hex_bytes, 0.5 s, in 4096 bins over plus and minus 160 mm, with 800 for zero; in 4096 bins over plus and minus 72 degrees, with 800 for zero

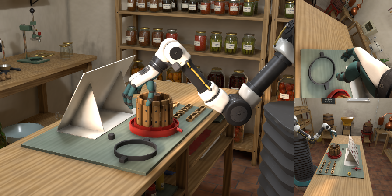R -27 439 1377, -10 99 14, -93 -4 -37, 52, tips 15 13 124, 24 80 125, 7 80 126, -10 40 66, -21 39 60. Base. Camera 639, 0 29 96, 100 0 0

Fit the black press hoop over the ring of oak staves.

A78A9FBBF7D68B44F3763800800800800800800800800800800800800800800800800800800
